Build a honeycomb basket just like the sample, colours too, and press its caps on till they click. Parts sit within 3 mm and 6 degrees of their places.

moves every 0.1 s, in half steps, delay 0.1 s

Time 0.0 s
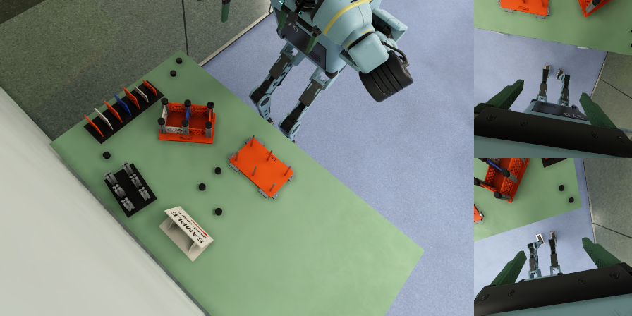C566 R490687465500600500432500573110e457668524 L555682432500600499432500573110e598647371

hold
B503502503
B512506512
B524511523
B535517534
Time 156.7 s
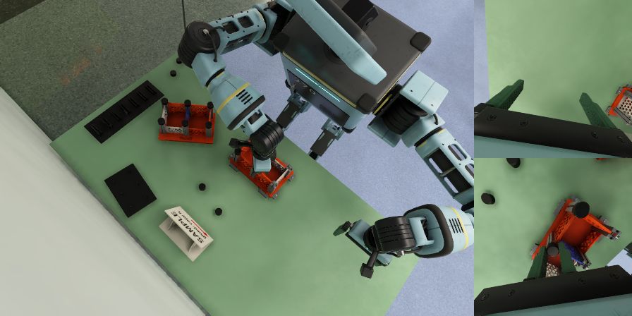C566 R530738346500600499497501600023e482664403 L597723280500600500426500567110e671681296

hold
R500506500
R500498500
R500496500
hold
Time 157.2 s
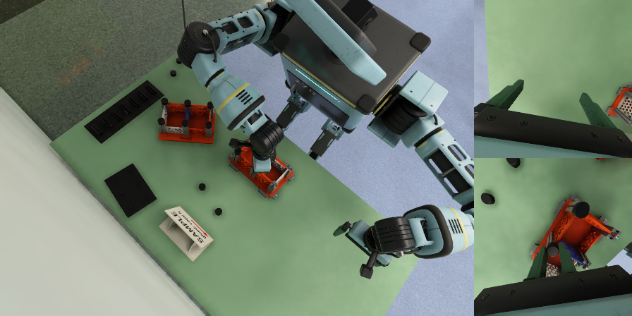C566 R530738346500600500497500600023e482664403 L597723280500600500426500567110e671681296

hold
R500496500500500500515
hold
hold
hold
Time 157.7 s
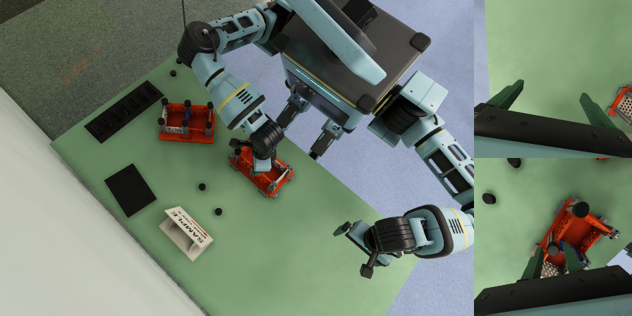C566 R530737346500600499497501600038e482664403 L597723280500600500426500567110e671681296

R498492499
R496476495
R480468480
R460470455
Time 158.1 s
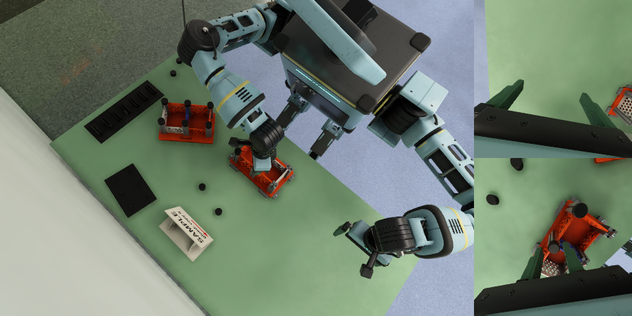C566 R528733344500600499496501600038e482662404 L597723280500600500426500567110e671681296

R445478438
R438488430
R436498429e520514473
R437506428
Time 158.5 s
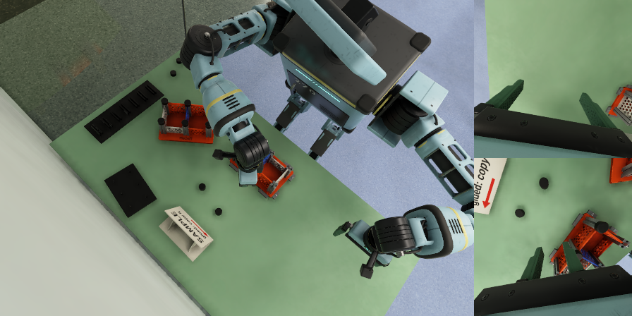C566 R515729329501600500497500600038e485665399 L597723280500600500426500567110e671681296

R438518430
R442536435501500503500
R451556446
R466572461
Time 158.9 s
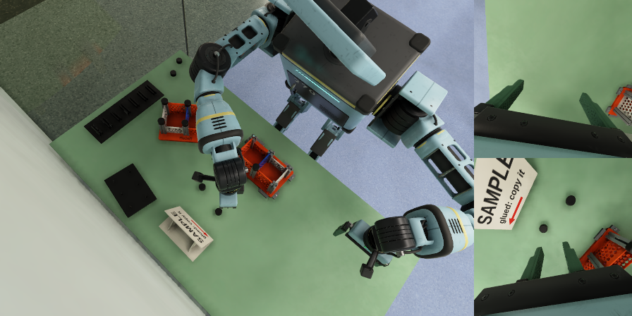C566 R504735316500600501497499600038e490671393 L597723280500600500426500567110e671682296

R479570477
R492552490
R498532496
hold
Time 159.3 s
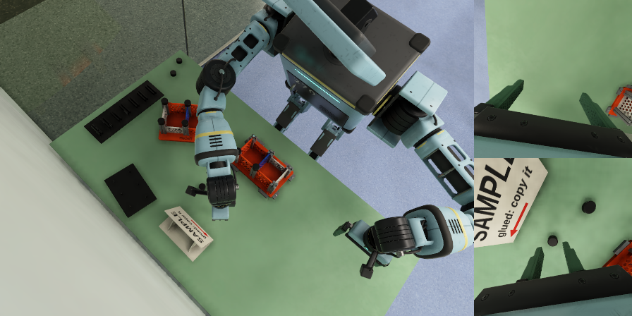C566 R500748312500600501497499600038e495682388 L597723280500600500426500567110e671682296

R500504500
R500502500
hold
hold
